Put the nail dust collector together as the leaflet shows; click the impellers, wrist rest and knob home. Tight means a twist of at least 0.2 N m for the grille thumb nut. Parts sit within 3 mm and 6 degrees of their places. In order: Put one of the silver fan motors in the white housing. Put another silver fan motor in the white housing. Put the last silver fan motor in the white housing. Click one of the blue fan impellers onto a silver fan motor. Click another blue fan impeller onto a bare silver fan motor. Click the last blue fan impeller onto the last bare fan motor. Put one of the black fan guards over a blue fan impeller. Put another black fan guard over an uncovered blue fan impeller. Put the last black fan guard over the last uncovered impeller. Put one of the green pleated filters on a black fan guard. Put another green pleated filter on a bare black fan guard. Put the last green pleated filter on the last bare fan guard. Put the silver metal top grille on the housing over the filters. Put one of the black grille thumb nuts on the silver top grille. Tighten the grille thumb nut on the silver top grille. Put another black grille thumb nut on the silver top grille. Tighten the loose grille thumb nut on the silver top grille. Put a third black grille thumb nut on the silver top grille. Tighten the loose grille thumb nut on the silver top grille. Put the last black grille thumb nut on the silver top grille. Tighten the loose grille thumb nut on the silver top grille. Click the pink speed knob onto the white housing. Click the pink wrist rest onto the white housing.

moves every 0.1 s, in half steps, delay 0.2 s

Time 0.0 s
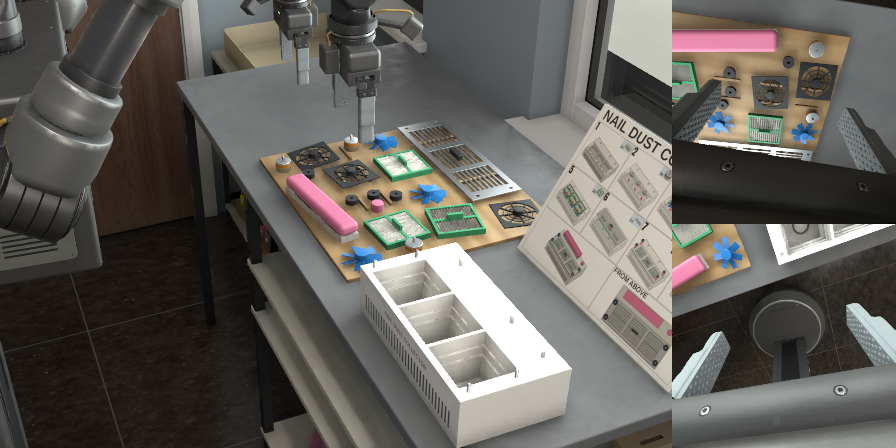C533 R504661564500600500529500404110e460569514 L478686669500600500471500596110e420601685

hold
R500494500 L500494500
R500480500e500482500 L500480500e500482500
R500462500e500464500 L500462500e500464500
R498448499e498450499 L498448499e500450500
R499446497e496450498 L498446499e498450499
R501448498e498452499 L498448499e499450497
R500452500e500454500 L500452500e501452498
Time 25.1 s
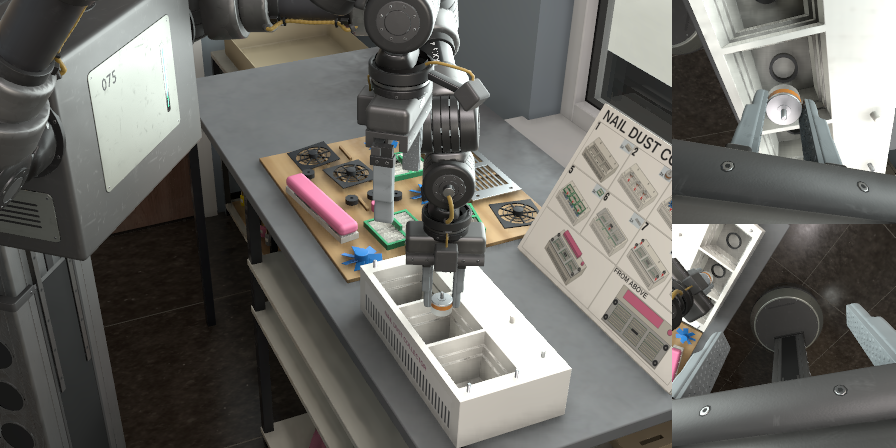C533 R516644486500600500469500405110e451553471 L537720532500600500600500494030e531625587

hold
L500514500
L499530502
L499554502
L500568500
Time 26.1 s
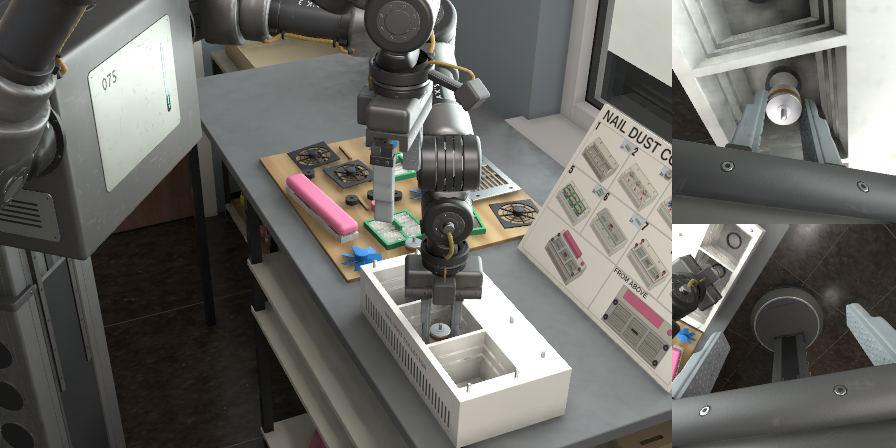C533 R516644486500600500469500405110e451553471 L537735532500600500600500494030e530637585

L500514500
L500506500
L500500500
hold
hold
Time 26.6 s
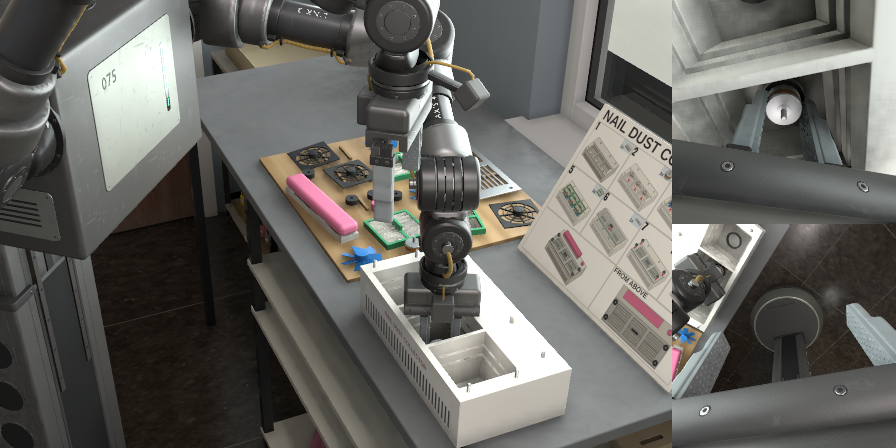C533 R516644486500600500469500405110e451553471 L537743532500600500600500494030e529640583

L500504500
L500508500
L500508500
L500506500
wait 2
L500502500500500500511
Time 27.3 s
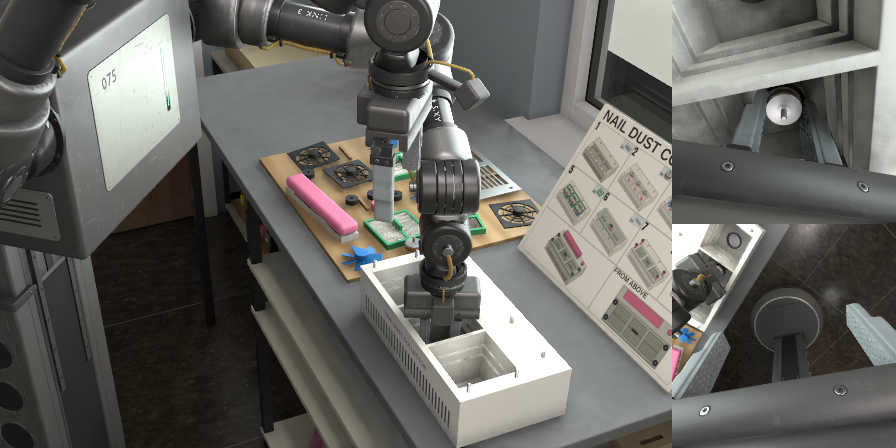C533 R516644486500600500469500405110e451553471 L537744532500600500600500494030e529642583

hold
hold
hold
hold
hold
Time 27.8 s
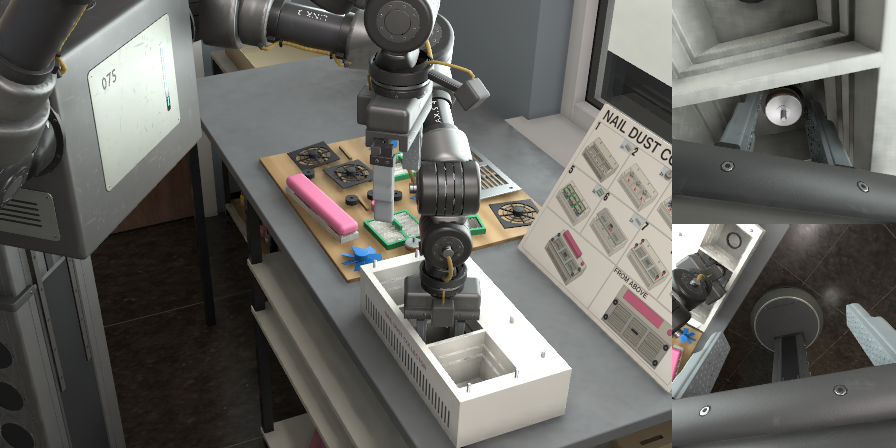C533 R516644486500600500469500405110e451553471 L537745532500600500600500494041e529642583

L498478499
L500454500
L500422500
L500404504
L498402514500498500500
L497420533
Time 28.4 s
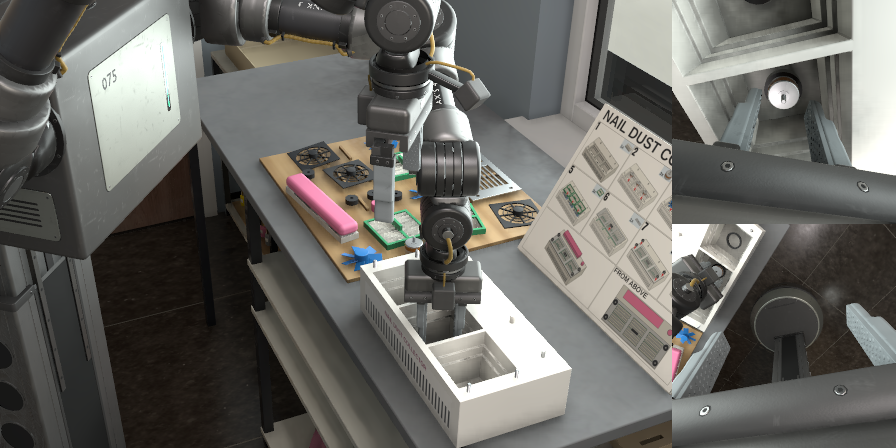C533 R517644486500600500469500405110e451553471 L537734532500600500600500494041e530637585

L494446567502496501500e510454571
L494464595502494501500e509466594
L493482614501492503500e506478613
L494490616499492502500e500488617
L492500620500492500500e493494614
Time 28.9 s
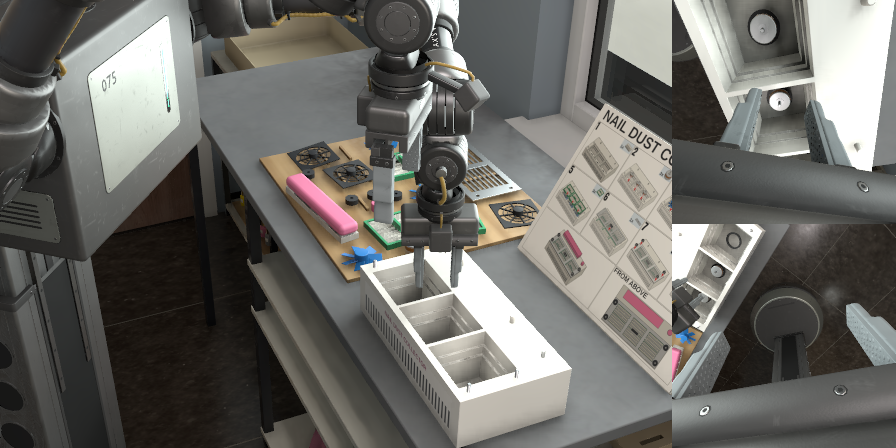C533 R516644486500600500469500405110e451553471 L536719544501600500600499497041e532624599

L490504619500492500500
L489514617502492501500
L492518615502492501500
L492528615502492501500
L493534614500492500500e464516604
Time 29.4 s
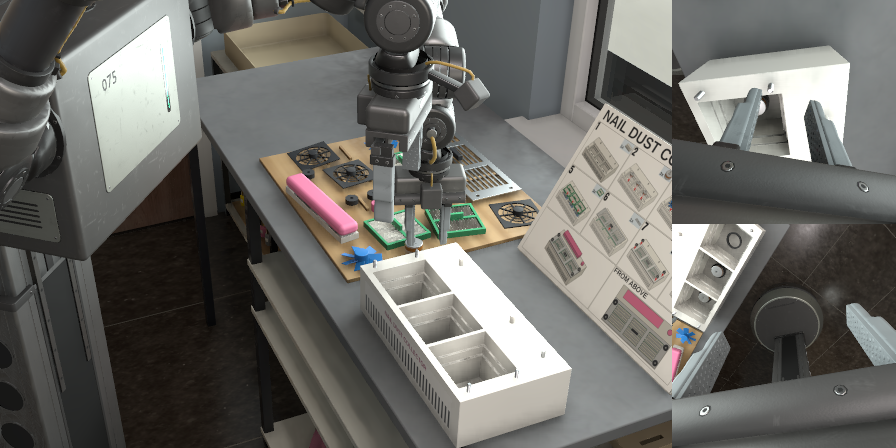C533 R516644486500600500469500405110e451553471 L534719572501600500600499504041e530623627

L492540609500492500500
L493542603500492500500
L494540579
L497534550500496500500
L499522523
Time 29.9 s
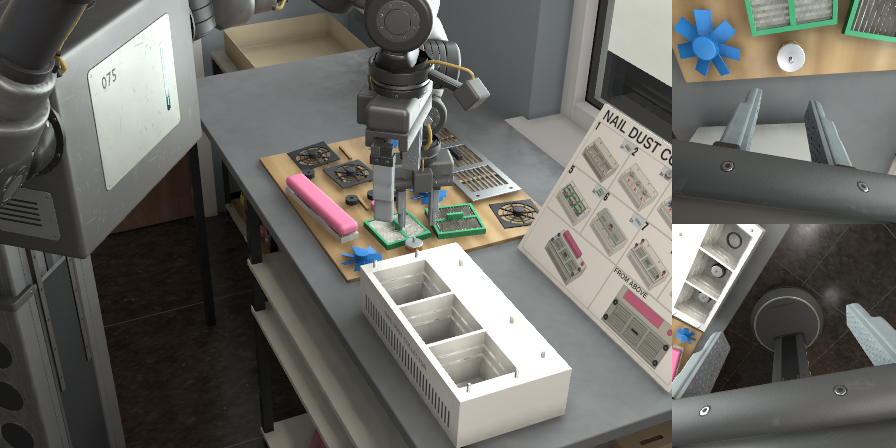C533 R516644486500600500469500405110e452552470 L532729601500600500599500511041e521628651

hold
L500500500
hold
hold
L500518500
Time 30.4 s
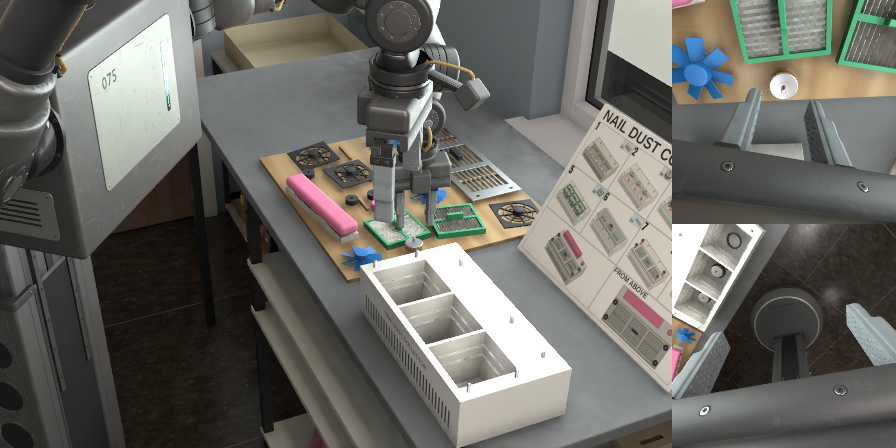C533 R517644486500600500469500405110e452552471 L532732606500600500599500512041e518631656

L500538500
L500554500
L500554500
L500540500
L500522500
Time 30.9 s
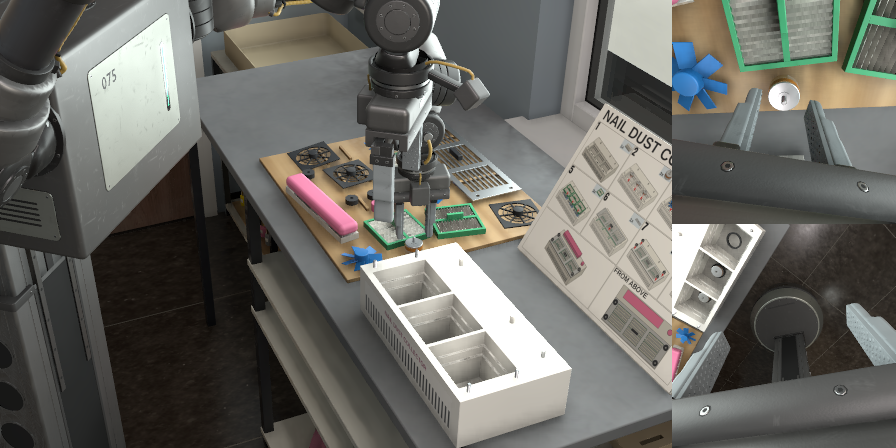C533 R516644486500600500469500405110e452552471 L532740606500600500599500512041e519635655

L500508500
hold
hold
L500500500500500500460
hold
hold
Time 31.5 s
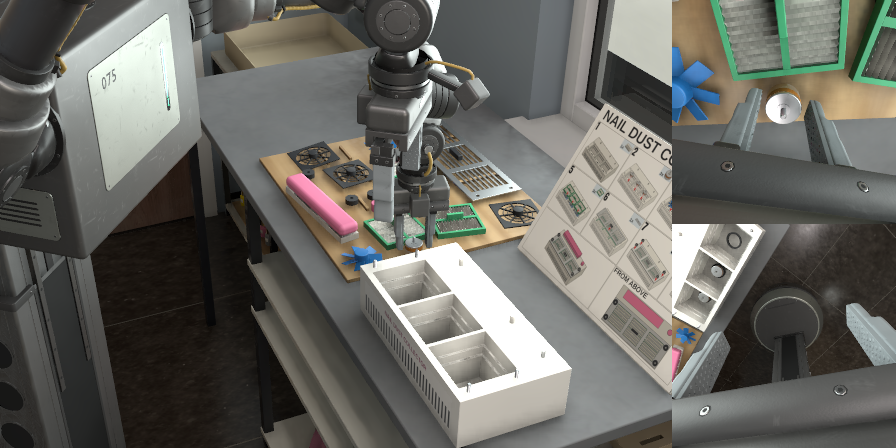C533 R516644486500600500469500405110e452552471 L532744606500600500599500512041e519638654

hold
hold
hold
L498478499e502478501
L499454497e502464501
L502426486e502456501
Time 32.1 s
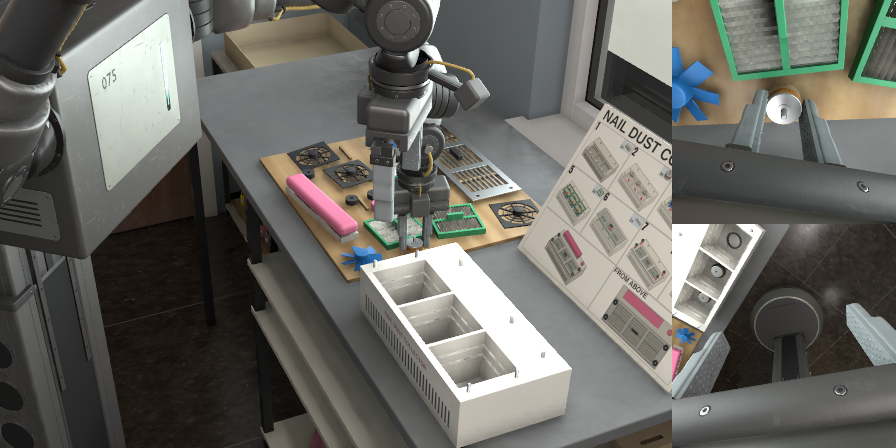C533 R516644486500600500469500405110e452552471 L532744606500600500599500512030e519638654

L503414471e507454492
L508414443500498500500e519452464
L514426417502496501500
L515442398502494501500
L517448390500494500500
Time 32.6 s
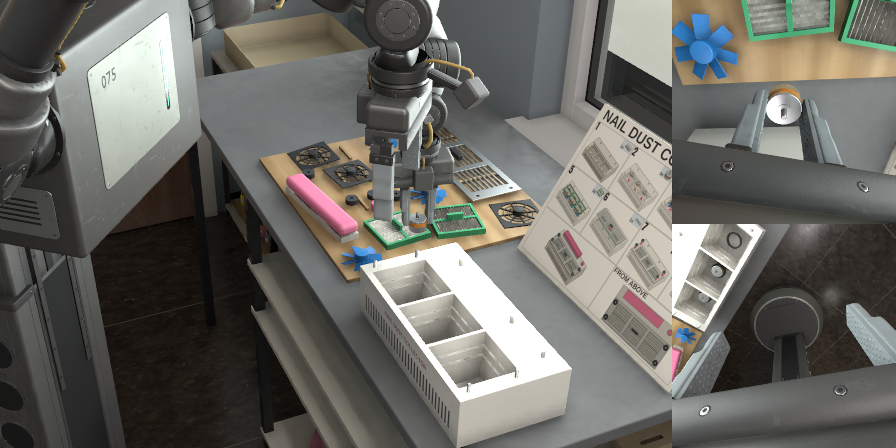C533 R516644486500600500469500405110e452552471 L533726599501600500599500513030e521628652

L516458388500494500500
L516468388500494500500
L517480384500494500500e526488388
L518492382498494499500e519490389
L517500379500494500500
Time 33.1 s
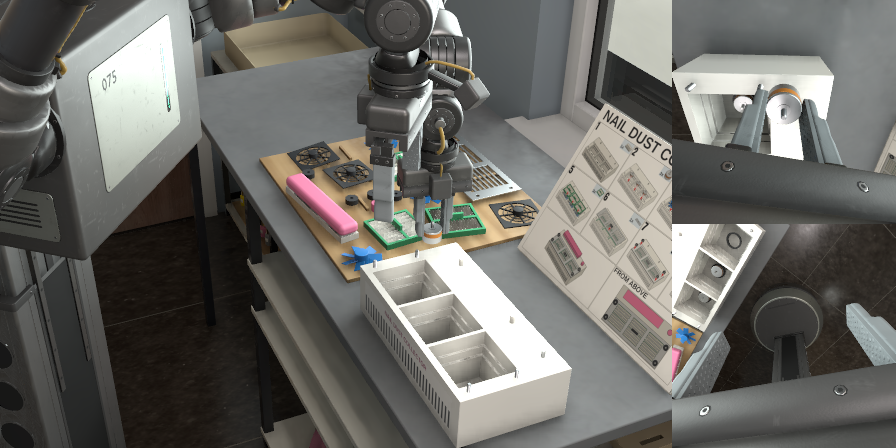C533 R516644486500600500469500405110e451553471 L537716572500600500598500518030e529622629

L516504381500494500500
L518504382500494500500
L517506384498494499500
L518508382498494499500
L516510381499494497500
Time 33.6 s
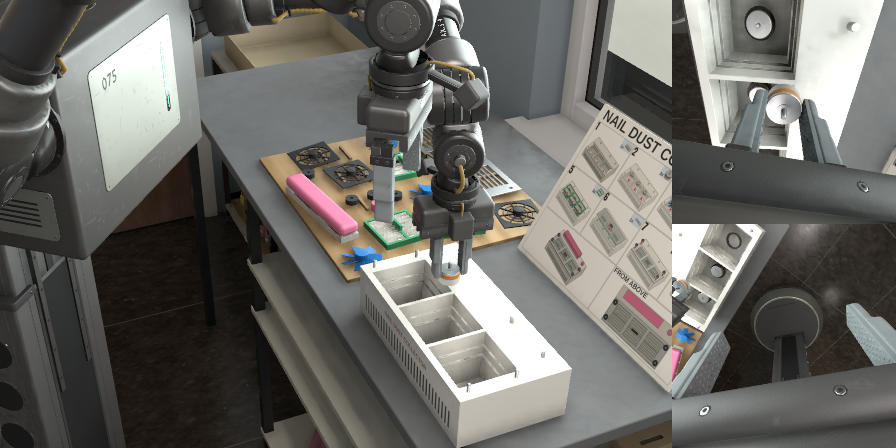C533 R516644486500600500469500405110e451553471 L541716546499600501597500523030e532622601

L517510384499494497500
L516508388499494497500
L513508410e459510399
L509508435500498500500
L509504467
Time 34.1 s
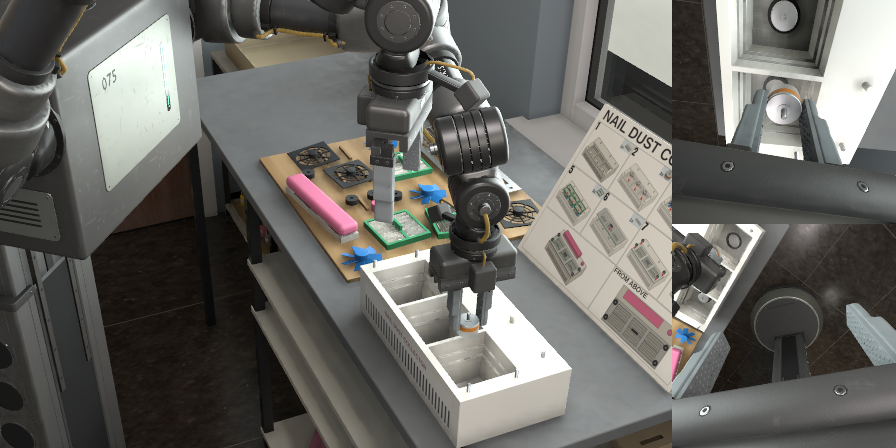C533 R516644486500600500469500405110e451553471 L545718515500600500596500528030e526627572

L505502489
hold
hold
hold
hold
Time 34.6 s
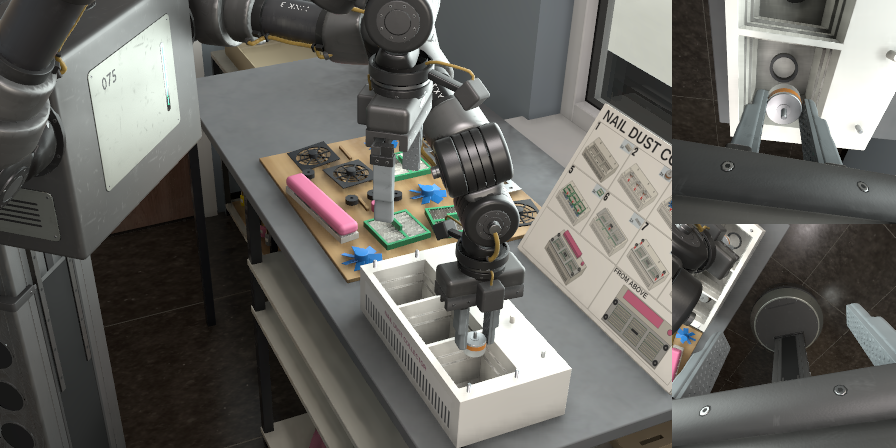C533 R516644486500600500469500405110e451553471 L546720509500600500596500529030e521628561

L498514499
L499530502
L499554502
L499568502
L498578499
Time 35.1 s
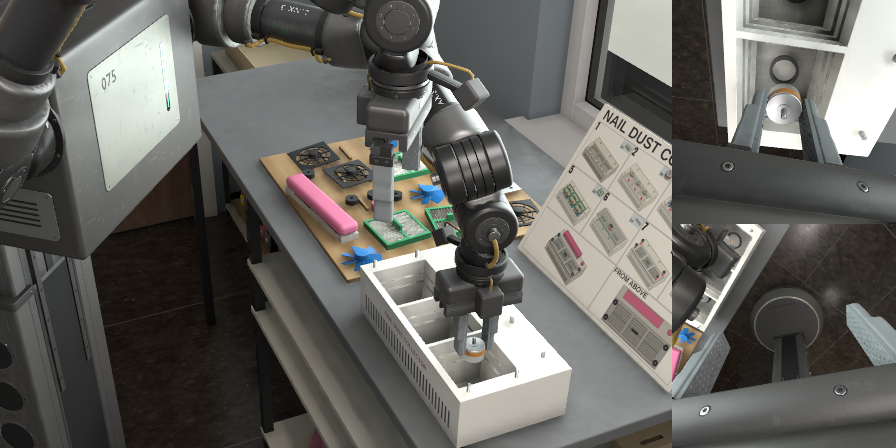C533 R516644486500600500469500405110e451553471 L546722509500600500596500529030e521630560

L500574500
L501558498
L500538500
L500522500
L500514500
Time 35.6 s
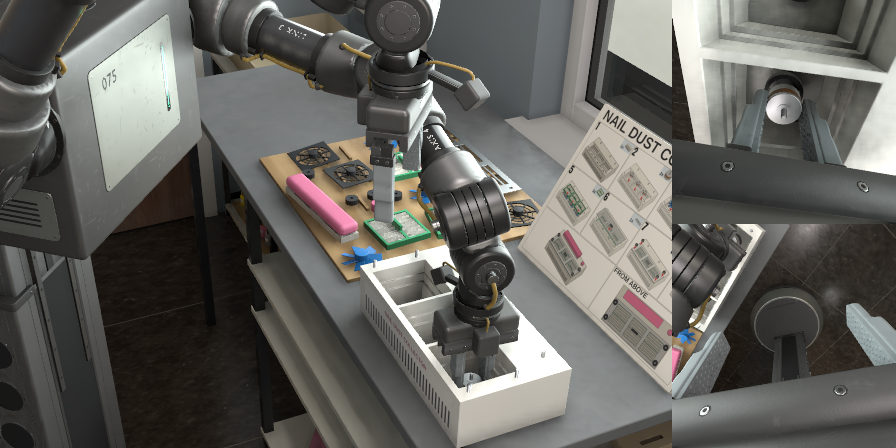C533 R516644486500600500469500405110e451553471 L546740509499600500596501529030e518643557

hold
L500502500501498498500
hold
hold
L500504500
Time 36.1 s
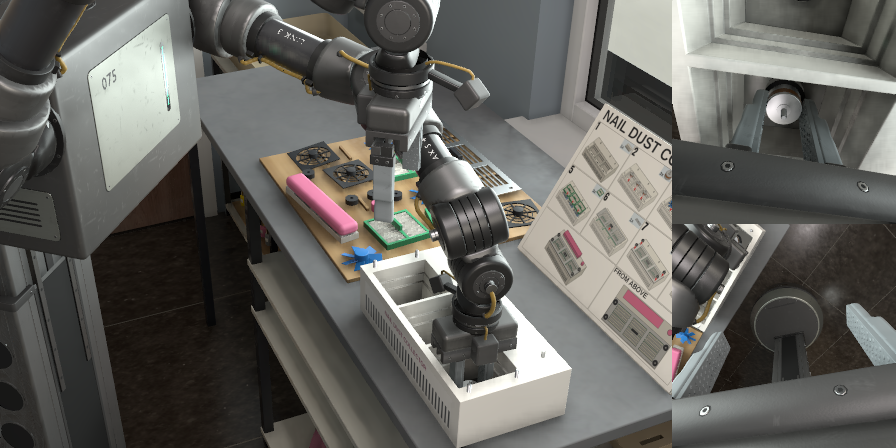C533 R516644486500600500469500405110e451553471 L546743509500600500596500529030e517646556

L500508500
L500510500
L500506500
hold
hold
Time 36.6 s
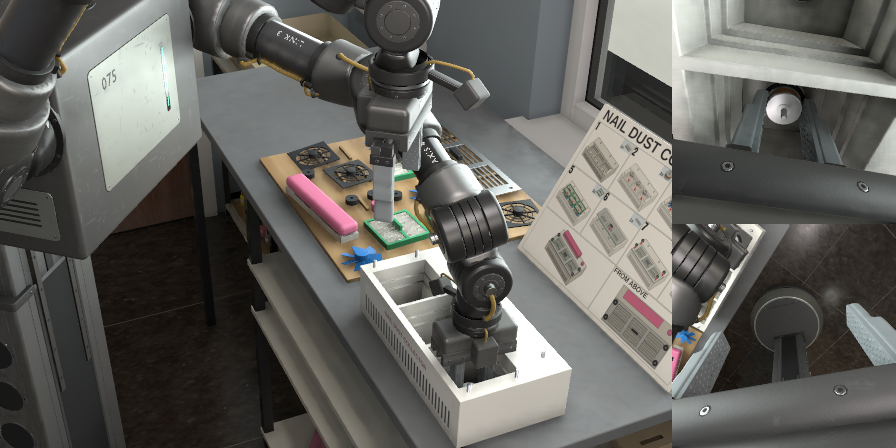C533 R516644486500600500469500405110e451553471 L546744509500600500596500529030e516647556

L500502500500500500511
hold
hold
hold
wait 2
L498478499500500500495
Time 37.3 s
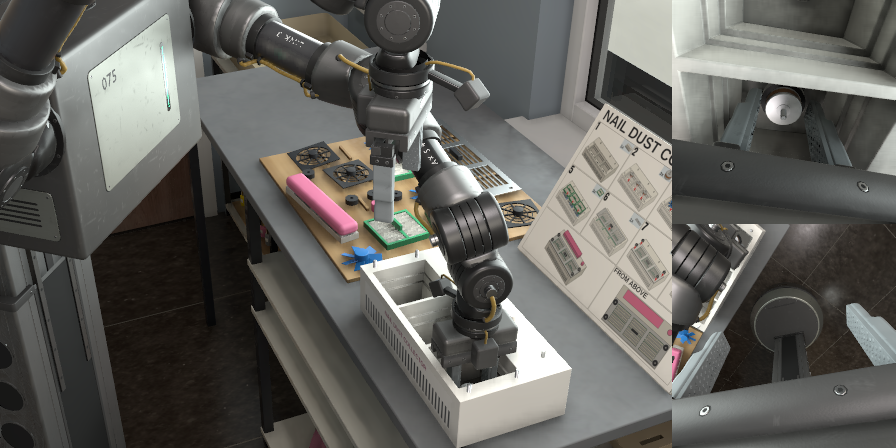C533 R516644486500600500469500405110e451553471 L546744509500600500596500529041e516647555

L498452499
L502416501
L500400506e525422529
L496402526e532420550
L492424553
L490452582499500502500
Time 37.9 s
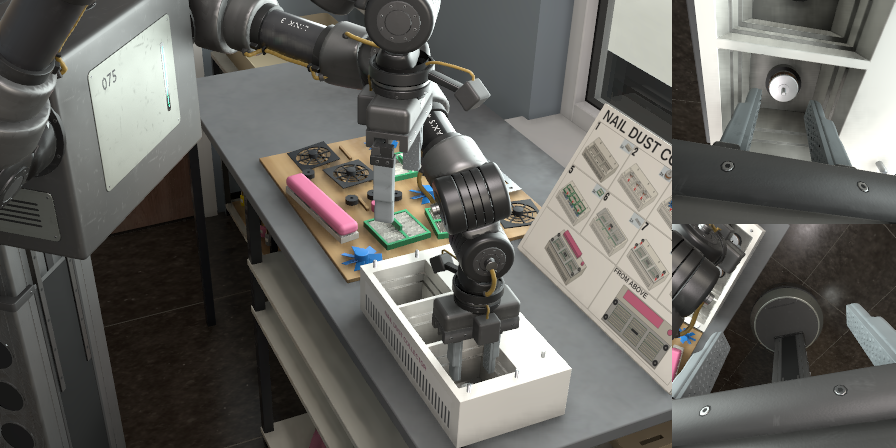C533 R517644486500600500469500405110e451553471 L546733509501600500596499529041e520637559

L489470608
L486486624
L486492626e528480628
L482498624e517488622
L483500622e510492623
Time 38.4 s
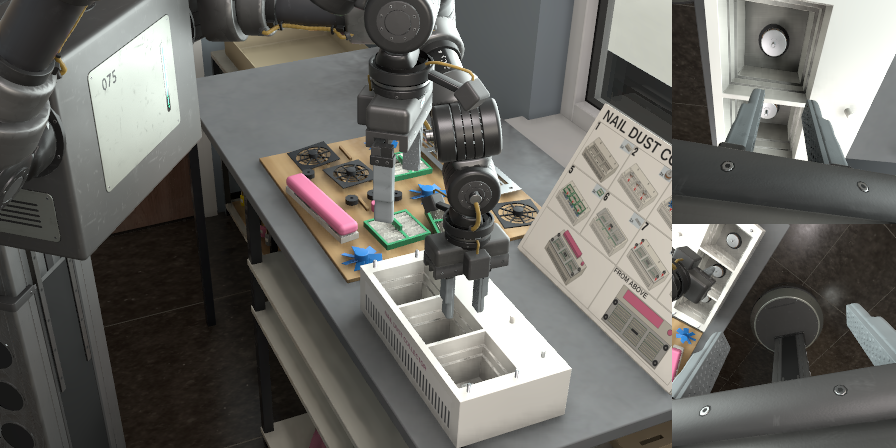C533 R517644486500600500469500405110e451553471 L543719529501600500596499529036e530626584

L483504622e503498620
L486504624
L484506623
L484508623
L483508622
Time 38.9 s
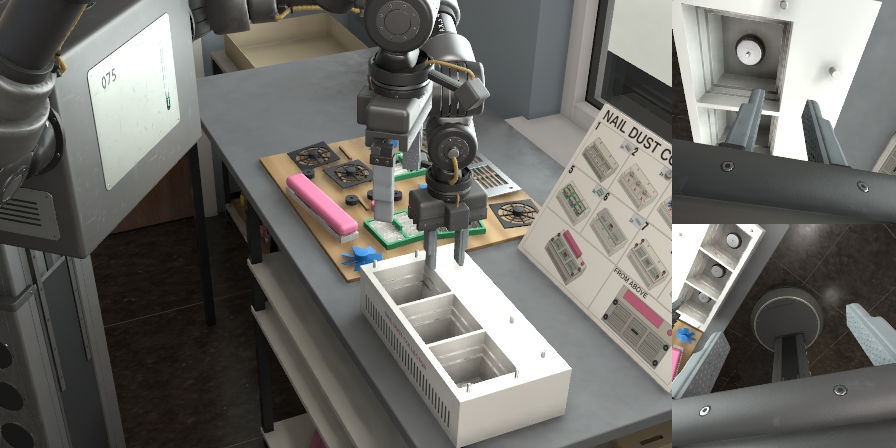C533 R516644486500600500469500405110e452552470 L540719559500600500596500529036e532624614

L483508621e467498614
L483510621
L485510621
L484510623
L485510621
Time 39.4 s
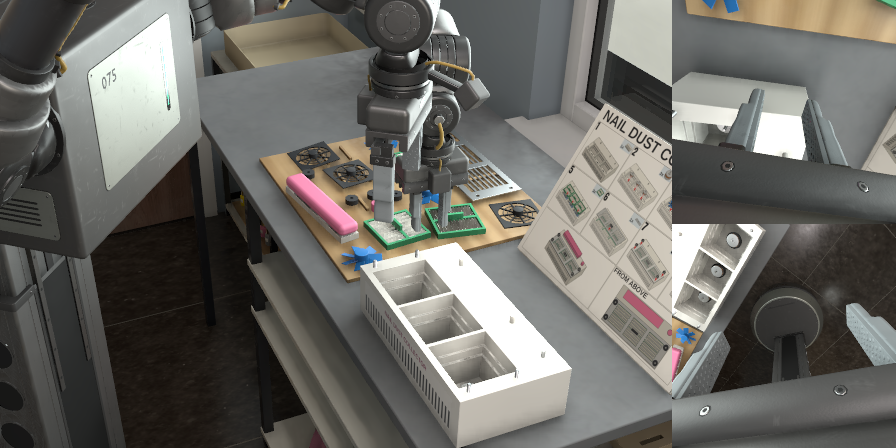C533 R516644486500600500469500405110e452552470 L536721589500600500596500529036e525625642

L484512623
L483512621e428502592
L483512621
L486510620
L484510623
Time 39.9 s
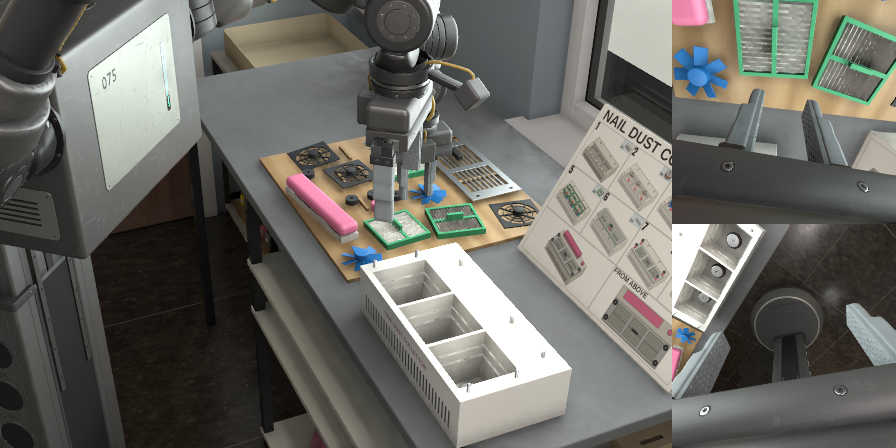C533 R516644486500600500469500405110e452552470 L532724619500600500596500529036e510627668

L484510623
L484512623
L486512620
L484512619
L484510619
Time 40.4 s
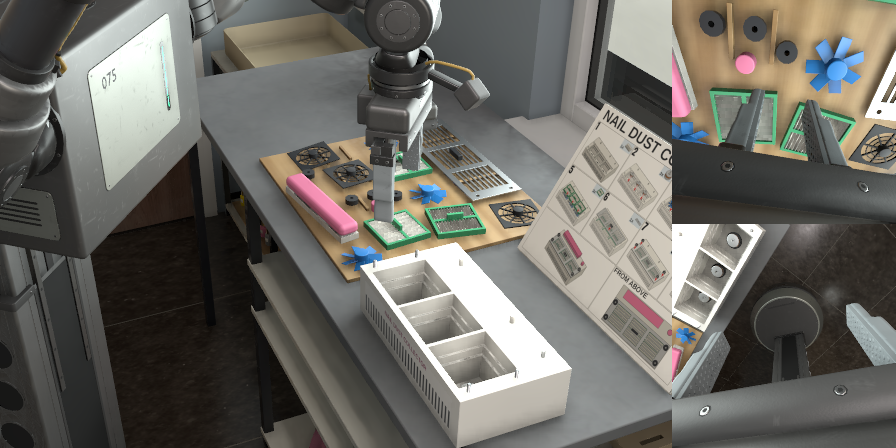C533 R516644486500600500469500405110e452552470 L529726648500600500596500529036e489630686

L485512621
L485512621
L484512623
L483510621
L483510621
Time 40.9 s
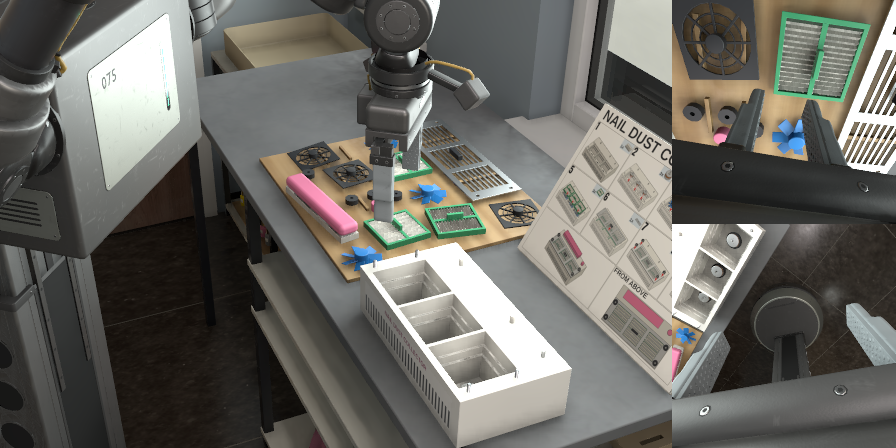C533 R516644486500600500469500405110e452552470 L525729675500600499596500529036e474633694

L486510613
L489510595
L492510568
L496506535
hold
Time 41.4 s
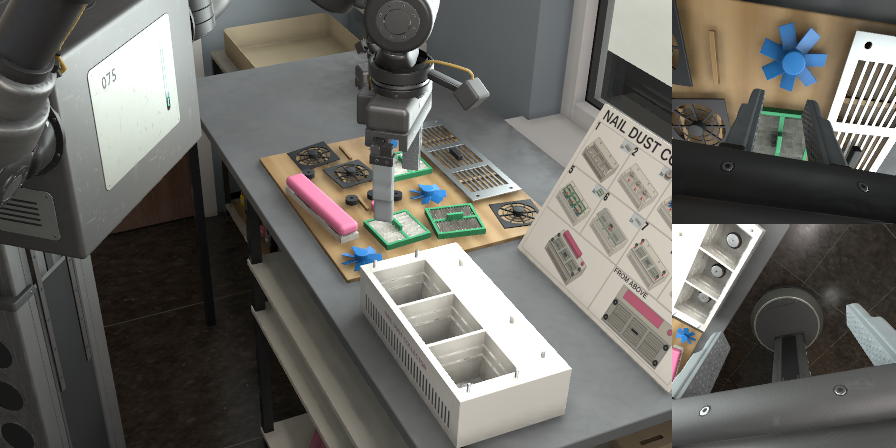C533 R516644486500600500469500405110e452552470 L521732706500600499596500529036e469633696

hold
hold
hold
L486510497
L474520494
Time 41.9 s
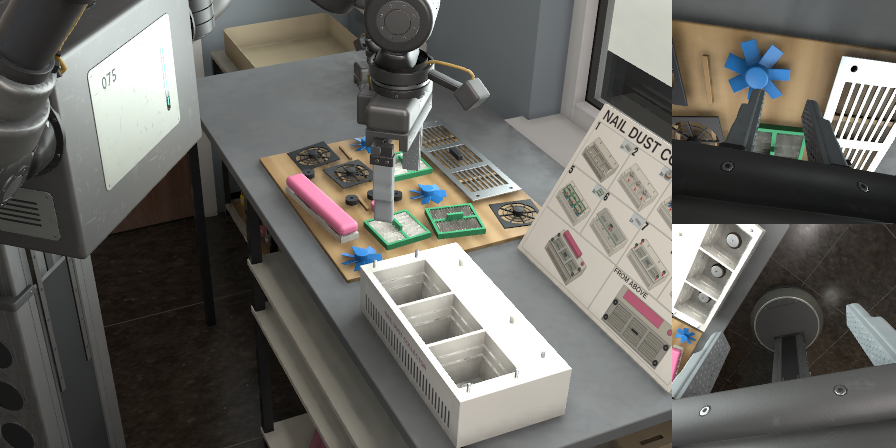C533 R516644486500600500469500405110e452552471 L521733710500600500596500529036e470633695

L461532490
L461534490
L471540492
L488540497
L501532498
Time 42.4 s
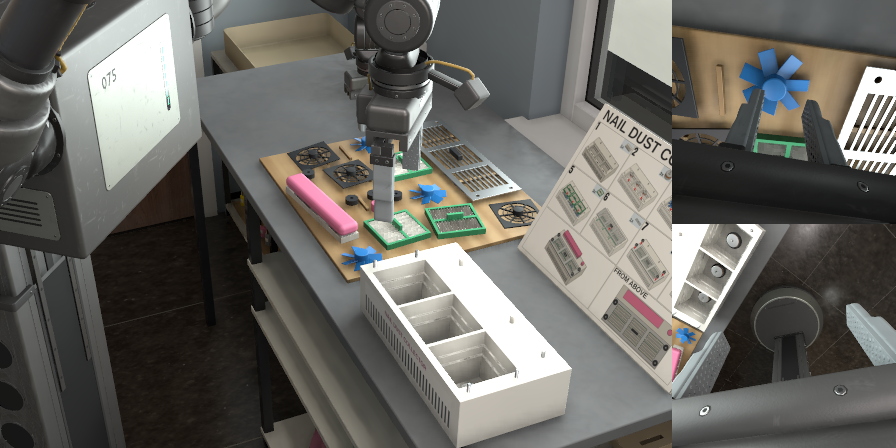C533 R516644486500600500469500405110e452552471 L516737709500600500596500529036e466634697

L502520501
hold
L498502499
hold
L498500499
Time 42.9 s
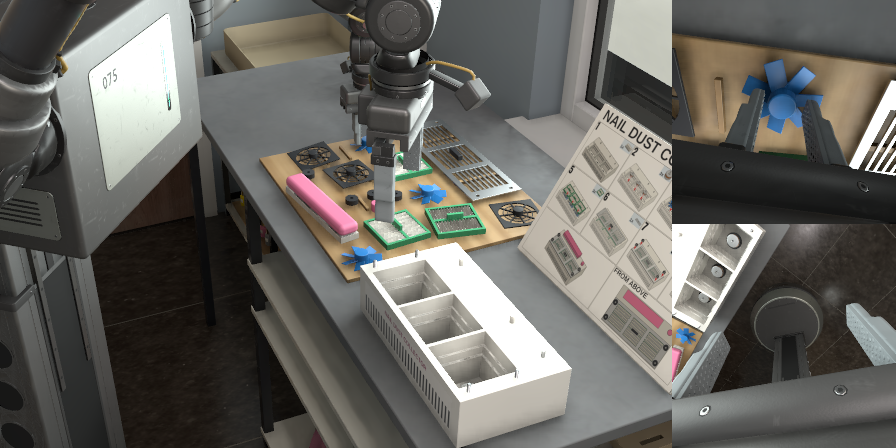C533 R517644486500600500469500405110e452552471 L514745709500600500596500529036e468634696

hold
L500500500500500500464
hold
hold
hold
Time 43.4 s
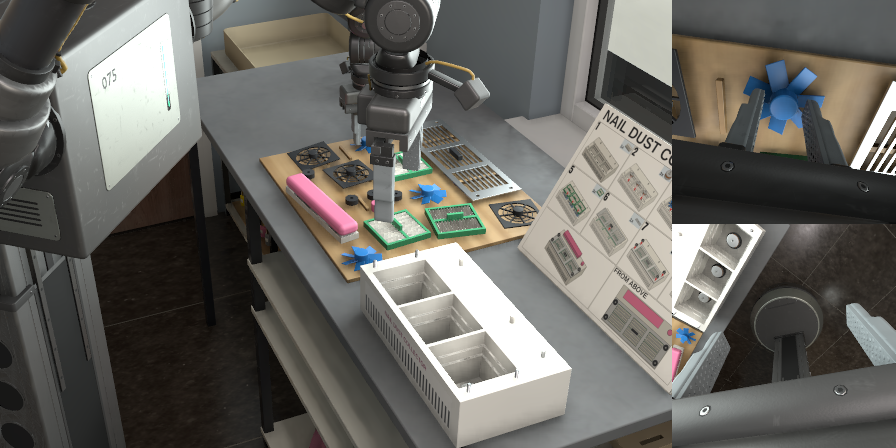C533 R517644486500600500469500405110e452552471 L513745708500600500596500529036e468634696

hold
hold
L500476500
L499450497
L501428487
L501420470500502500500
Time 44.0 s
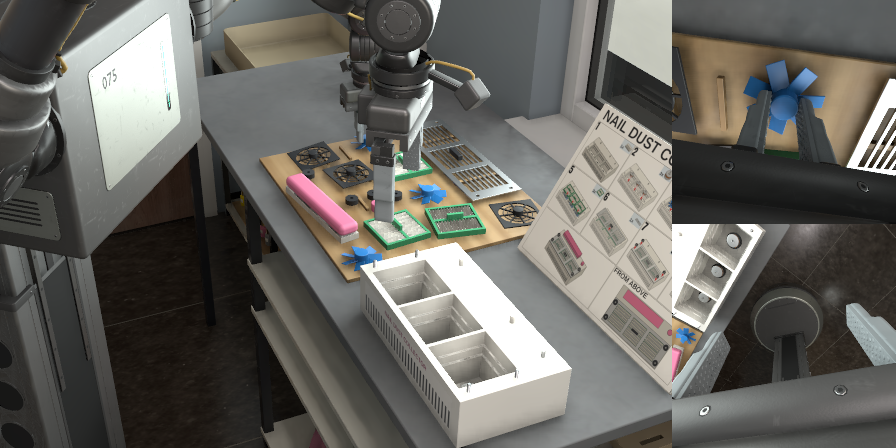C533 R517644486500600500469500405110e452552471 L514742709500600500596500529025e468634696

L506428438500506500500
L508446406500508500500
L511466383499508502500
L513474373499508502500
L513480373499508502500
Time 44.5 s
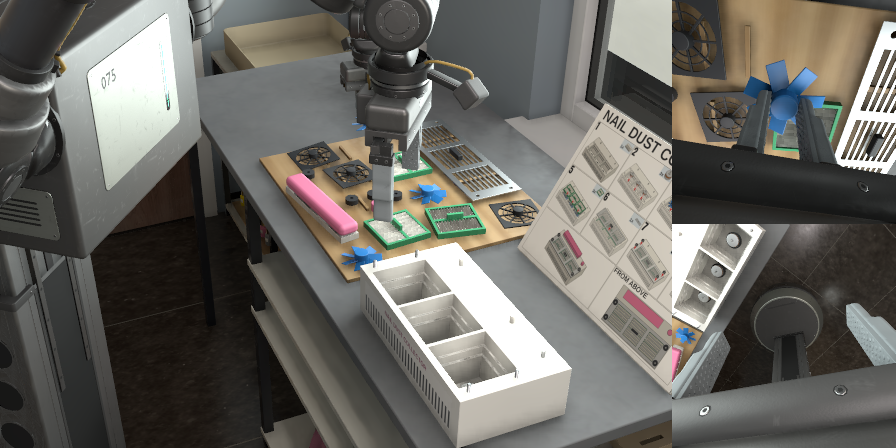C533 R516644486500600500469500405110e452552471 L515727695501600500597499526025e459632698

L511484373500508500500
L511488373498508499500
L511488373497508501500
L511488373499508502500
L511490373499508502500
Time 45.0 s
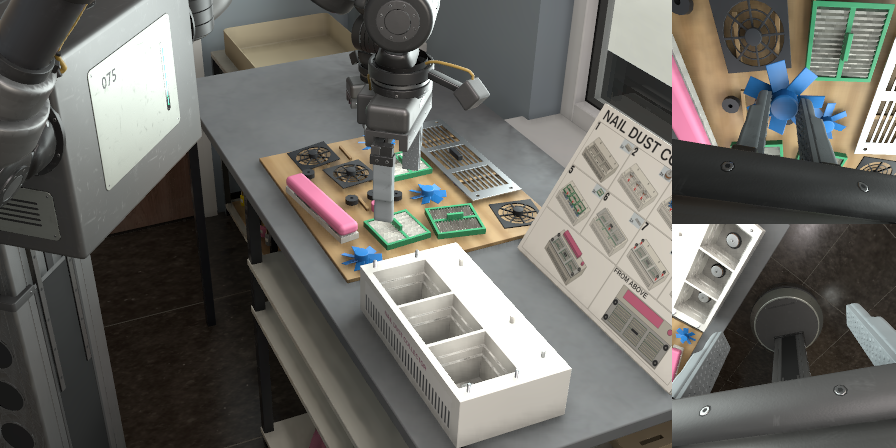C533 R516644486500600500469500405110e452552471 L517723668501600501598499520025e468632696

L513492373499508502500
L513490373498510499500e600498441
L513490373498510499500e604490430
L510490375500508500500e604480419
L510490375499508502500e603468406
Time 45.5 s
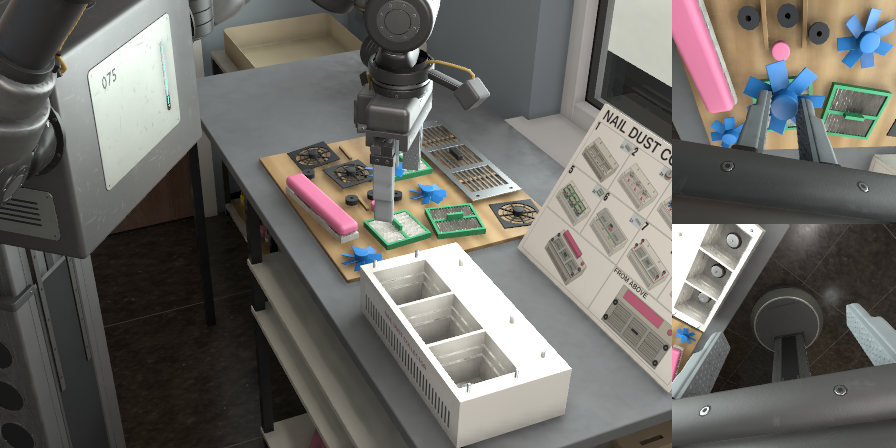C533 R516644486500600500469500405110e452552471 L520720637500600500599500513025e490632685

L511490377499508502500e597470395
L512490375500508500500e591470388
L510490375500508500500e583472376
L511490373498508499500e572474372
L510494375500508500500e561484376
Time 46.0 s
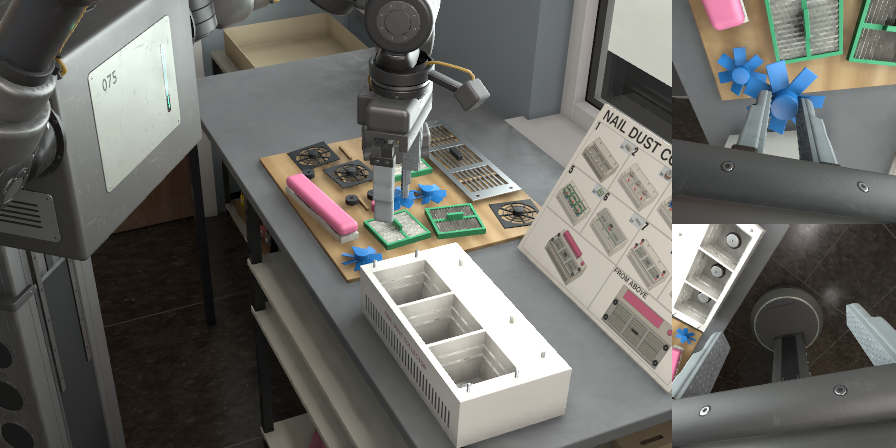C533 R516644486500600500469500405110e451553471 L523718607500600501600500507025e515626662

L513496373498508499500e550492378
L512498375500510500500
L512504375498510499500
L510510381500508500500
L506516405500506500500
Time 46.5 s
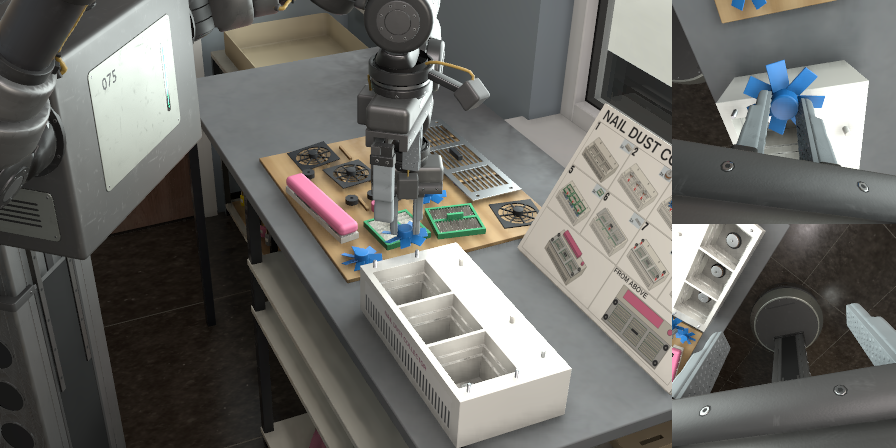C533 R516644486500600500469500405110e451553471 L526717573500600501600500498025e529622630

L506518431498504499500
L502514468498502499500
L502506490
hold
hold
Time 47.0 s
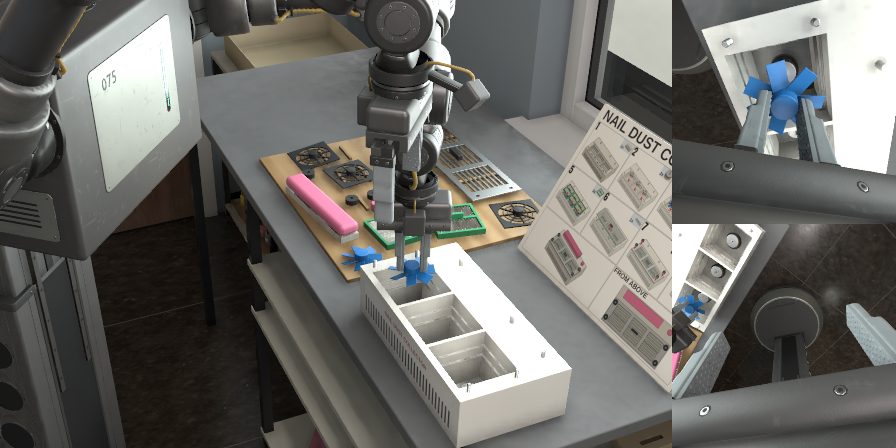C533 R516644486500600500469500405110e451553471 L527720555500600500600500495025e532626610

hold
hold
L500516500
L499534502
L499558502
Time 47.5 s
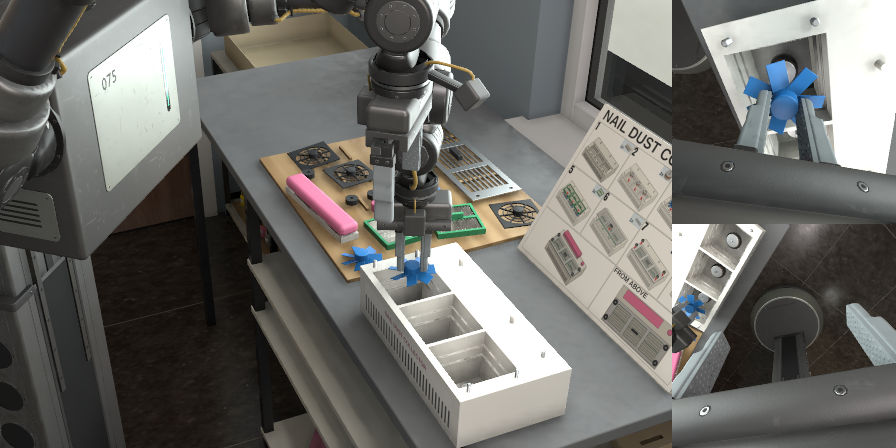C533 R516644486500600500469500405110e451553471 L527720555500600500600500495025e532626610

L500570500e500546489
L500564500e499538491
L498546499
L500526500
L497516501
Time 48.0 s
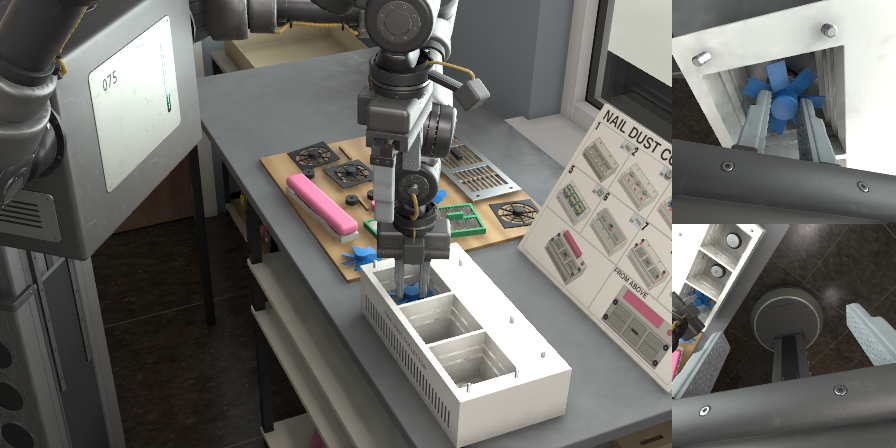C533 R517644486500600500469500405110e451553471 L527734556500600500600500495025e533634608

L500506500
hold
hold
L500506500
L500512500
L500516500
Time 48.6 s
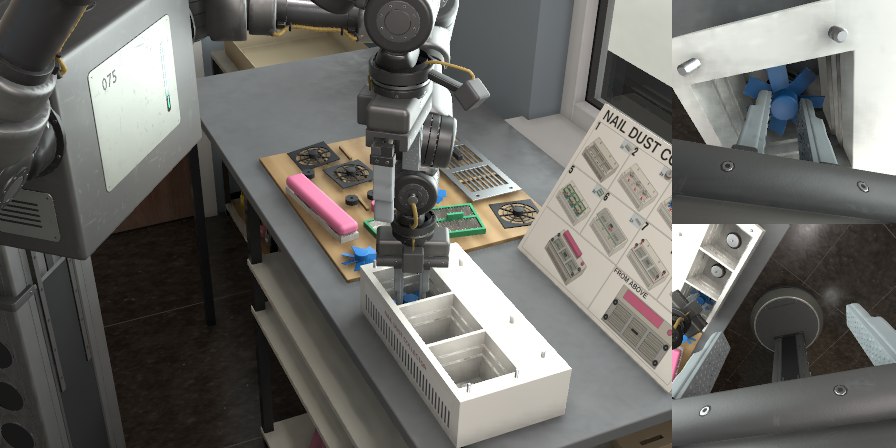C533 R516644486500600500469500405110e451553471 L527737556500600500600500495025e532637608

L500516500
L500518500
L500522500
L500524500
L500520500
